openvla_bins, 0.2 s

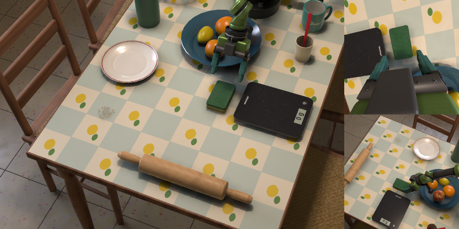R 177 -131 1795, -14 87 47, -91 -30 29, 80. Camera 2180, -5 -61 -79

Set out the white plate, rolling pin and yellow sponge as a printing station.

126 130 130 126 127 128 217
